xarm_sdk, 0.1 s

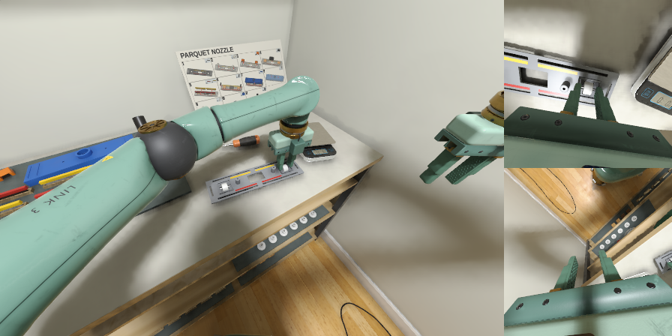R 452 -360 154, -1 -1 -100, 0 100 -1, 40. L 596 -86 33, 0 0 -100, 41 -91 0, 26. Base. Head 2 47. Camera 225 3 404, 69 3 -73, 4 -100 0
right.set_servo_cartesian([451.9, -360.0, 154.0, -179.5, -0.4, -180.0])
right.set_gripper_position(309)
left.set_servo_cartesian([596.0, -86.3, 32.6, 179.8, -0.2, 24.1])
left.set_gripper_position(199)
base.move(0.0, 0.0, 0.0)
head.move(2.1, 46.6)

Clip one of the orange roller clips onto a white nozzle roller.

right.set_servo_cartesian([451.8, -359.8, 154.1, -179.5, -0.4, -179.9])
left.set_servo_cartesian([596.6, -85.5, 40.9, 179.8, -0.2, 24.1])
